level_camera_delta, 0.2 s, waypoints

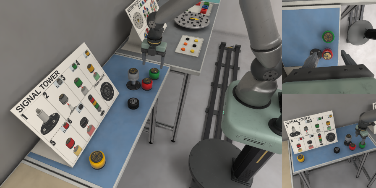R 67 614 840, 0 100 0, 95 0 -31, 80. Camera 736, 1 70 71, 100 -1 0

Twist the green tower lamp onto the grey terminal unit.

R518508517500453500500
